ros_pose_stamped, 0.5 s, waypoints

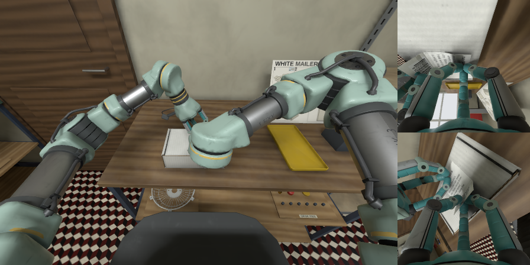R 457 -2 101, 67 8 -74, -74 1 -67, 3, tips 0 -12 147, 9 4 147, -6 4 146. L 547 0 92, 1 -43 -90, 86 46 -21, 2, tips 0 8 146, 7 -5 146, -9 -5 147. Base. Head 1 42. Camera 109 1 473, 74 1 -67, 1 -100 0
right_pose: {position: {x: 0.4575, y: -0.0015, z: 0.1011}, orientation: {x: -0.666, y: 0.652, z: -0.225, w: 0.284}}
right_gripper: {position: 0.0030}
right_thumb: {thumb_x: 0.0000, thumb_y: -0.0118, thumb_z: 0.1469}
right_index: {index_x: 0.0086, index_y: 0.0045, index_z: 0.1466}
right_middle: {middle_x: -0.0059, middle_y: 0.0037, middle_z: 0.1462}
left_pose: {position: {x: 0.5467, y: 0.0005, z: 0.0921}, orientation: {x: 0.485, y: 0.847, z: -0.187, w: 0.113}}
left_gripper: {position: 0.0021}
left_thumb: {thumb_x: 0.0000, thumb_y: 0.0080, thumb_z: 0.1456}
left_index: {index_x: 0.0075, index_y: -0.0049, index_z: 0.1461}
left_middle: {middle_x: -0.0087, middle_y: -0.0052, middle_z: 0.1469}
base: {forward: 0.0000, left: 0.0000, turn_left: 0.000}
head: {pan: 0.011, tilt: 0.726}

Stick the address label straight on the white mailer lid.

right_pose: {position: {x: 0.4577, y: -0.0012, z: 0.1011}, orientation: {x: -0.667, y: 0.651, z: -0.225, w: 0.284}}
right_gripper: {position: 0.0246}
right_thumb: {thumb_x: 0.0000, thumb_y: -0.0184, thumb_z: 0.1469}
right_index: {index_x: 0.0156, index_y: 0.0091, index_z: 0.1462}
right_middle: {middle_x: -0.0223, middle_y: 0.0118, middle_z: 0.1470}
left_pose: {position: {x: 0.5458, y: 0.0003, z: 0.0864}, orientation: {x: 0.484, y: 0.847, z: -0.188, w: 0.109}}
left_gripper: {position: 0.0092}
left_thumb: {thumb_x: 0.0000, thumb_y: 0.0151, thumb_z: 0.1486}
left_index: {index_x: 0.0114, index_y: -0.0048, index_z: 0.1482}
left_middle: {middle_x: -0.0089, middle_y: -0.0053, middle_z: 0.1470}
base: {forward: 0.0000, left: 0.0001, turn_left: 0.000}
